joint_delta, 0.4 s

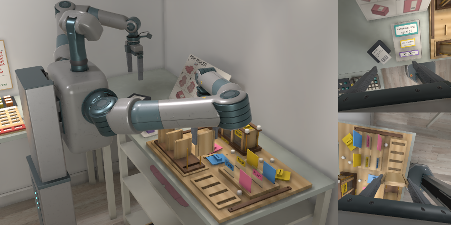R joints 111 52 -104 130 -79 84 -14, 460 -239 223, 0 -1 -100, -100 0 0, 83. L joints -22 115 24 120 110 -79 38, 455 444 269, 0 0 -100, 0 -100 0, 128. Torso joints 702. Base. Camera -305 -1423 1040, 41 80 -45, 89 -46 -1

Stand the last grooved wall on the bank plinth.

R498368534477529481606490 L501499500501500500500500 B500500500
